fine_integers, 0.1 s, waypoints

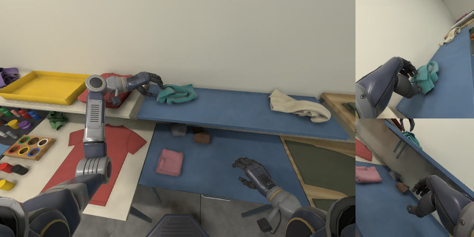R 311 -257 1003, 46 18 -87, 81 32 50, 40, tips 15 20 124, 21 74 126, 4 74 125, -12 75 121, -28 76 109. L 611 94 1200, 30 -58 -76, -34 68 -65, 34, tips 15 -22 124, 21 -71 126, 4 -72 125, -13 -73 122, -28 -74 109. Base. Head 0 48. Camera 111 0 1566, 67 0 -75, 0 -100 0
31084,-25676,100275,15680,23018,6146,3984,1521,1952,12420,2127,7447,12558,413,7425,12518,-1245,7466,12140,-2752,7649,10897,61056,9379,120029,-6493,27251,-10148,3445,1478,-2209,12433,2087,-7147,12552,371,-7161,12510,-1257,-7264,12177,-2783,-7419,10947,0,0,0,-15,8391

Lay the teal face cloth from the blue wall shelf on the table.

31133,-25590,100205,15595,23083,6175,4009,1531,1928,12421,2124,7353,12555,416,7431,12514,-1242,7472,12137,-2747,7668,10896,62056,8878,120029,-6498,27238,-10145,3472,1495,-2143,12434,2084,-7152,12550,374,-7166,12507,-1254,-7268,12173,-2778,-7436,10947,10,8,2,-30,8408
